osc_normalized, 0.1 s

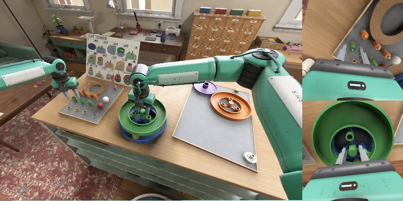R 524 42 86, 0 0 -100, -31 -95 0, 39. L 665 461 52, 0 1 -100, 18 -98 -1, 39. Base. Camera 137 2 559, 70 0 -71, 0 -100 0

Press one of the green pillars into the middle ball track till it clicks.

[0.002, 0.000, 0.006, 0.000, 0.000, 0.000, 0.29, -0.004, -0.001, -0.022, -0.003, 0.004, 0.001, 1.00, 0.000, 0.000, 0.000]
